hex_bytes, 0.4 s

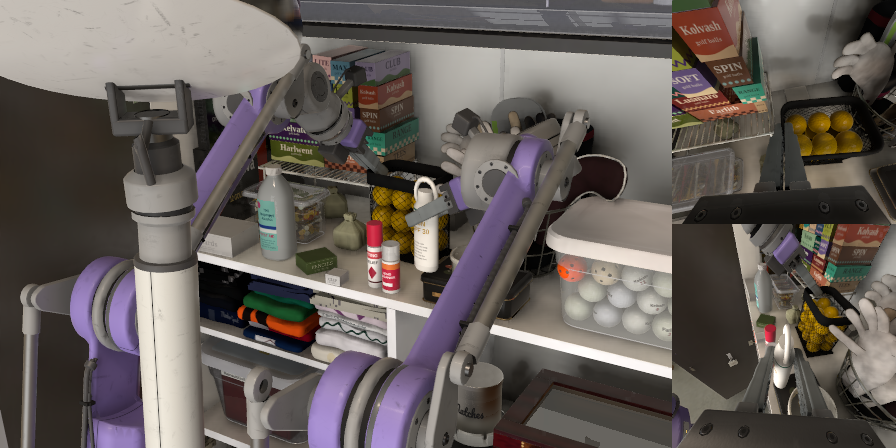R 103 413 1096, -49 53 69, 82 0 58, 26. L 48 410 1296, 47 68 57, 77 0 -64, 2. Camera 1779, -2 36 93, 100 4 0

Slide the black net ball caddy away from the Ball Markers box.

8027FB8047EC80080DB2F760810754800800800F73
